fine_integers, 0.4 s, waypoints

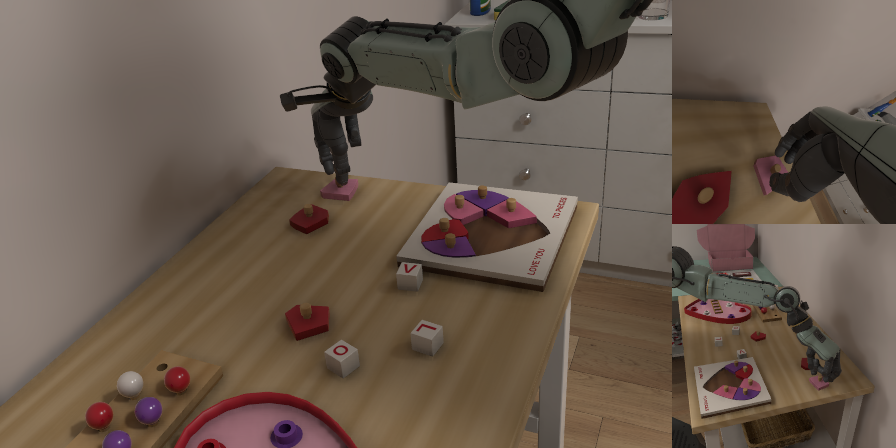R 718 -170 45, 0 0 -100, 82 -58 0, 26, tips 20 33 149, 30 78 150, 8 78 150, -13 49 79. Base. Camera -21 588 561, 61 -61 -51, -75 -65 -13
71785,-16980,4499,-27900,-14412,3,2553,1960,3338,14871,3047,7765,15027,840,7837,14997,-1350,4851,7935,0,0,0

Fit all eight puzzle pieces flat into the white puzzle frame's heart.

71803,-16904,3222,-27911,-14409,-20,1167,1969,3991,14870,3048,6842,15031,839,7058,14998,-1353,4820,7869,13,0,0
